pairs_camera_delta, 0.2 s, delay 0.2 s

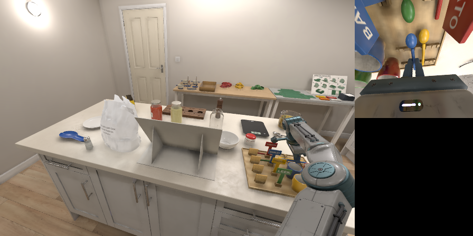R 621 218 787, 38 84 39, 25 -49 83, 7. Base. Head -6 27. Camera 601, 0 -89 -46

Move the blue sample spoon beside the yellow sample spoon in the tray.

position x=+0 y=+2 z=+2 rotation rx=+0.1 ry=+0.0 rz=+0.0 grip=-6 | base forward=+0 left=+0 turn_left=+0.0
